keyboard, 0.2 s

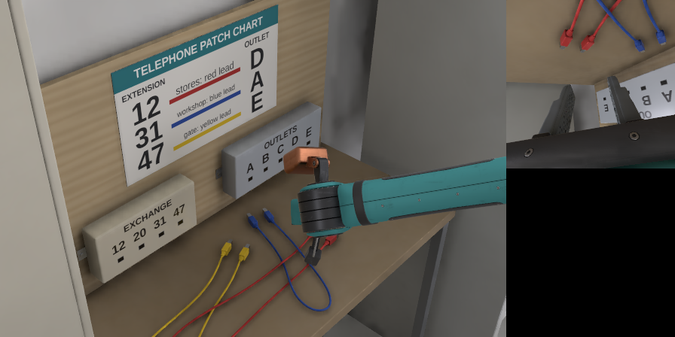R 129 846 1025, 5 66 75, -100 5 3, 42. Camera 955, 0 58 81, 100 0 0

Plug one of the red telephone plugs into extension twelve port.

> a2 f16 w2 i3 e1 j1
